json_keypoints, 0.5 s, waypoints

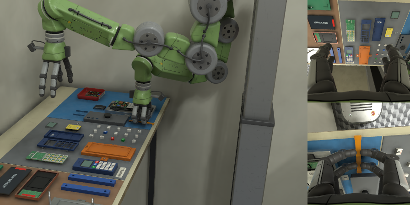R 325 -47 862, 0 0 -100, 4 100 0, 6, tips 18 -11 130, 18 11 131, -18 11 131, -18 -11 131. L 542 284 1110, 0 0 -100, 0 -100 0, 126, tips 18 74 147, 18 -74 147, -18 -74 147, -18 74 147. Base. Camera -27 1606 1616, 17 -92 -37, -98 -20 4
{"right": {"points": [324.5, -47.3, 982.5, 324.4, -59.9, 862.4, 325.4, -33.9, 862.5], "thumb": [18.4, -11.4, 130.4], "index": [18.4, 10.6, 130.6], "middle": [-18.4, 10.7, 130.8], "ring": [-18.4, -11.0, 130.7]}, "left": {"points": [542.1, 283.8, 1230.0, 541.9, 210.8, 1109.9, 541.8, 356.9, 1110.0], "thumb": [18.4, 74.0, 146.6], "index": [18.4, -74.1, 146.5], "middle": [-18.4, -74.1, 146.5], "ring": [-18.4, 74.1, 146.5]}, "base": [0.0, 0.0, 0.000]}

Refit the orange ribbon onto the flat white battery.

{"right": {"points": [326.4, -52.6, 1018.9, 326.3, -62.3, 898.9, 327.1, -42.3, 898.9], "thumb": [18.4, -9.8, 128.7], "index": [18.4, 6.9, 128.1], "middle": [-18.4, 5.7, 128.1], "ring": [-18.4, -6.0, 128.0]}, "left": {"points": [542.5, 283.8, 1229.8, 542.2, 210.8, 1109.8, 542.2, 356.9, 1109.9]}}
